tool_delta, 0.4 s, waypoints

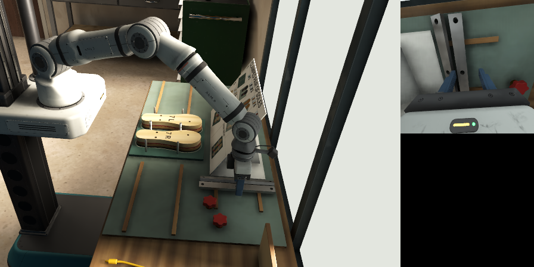R 168 764 815, 1 100 0, -4 0 -100, 54. Base. Camera 811, 3 57 82, 100 -6 0

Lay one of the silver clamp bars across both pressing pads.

R499500508500499500500
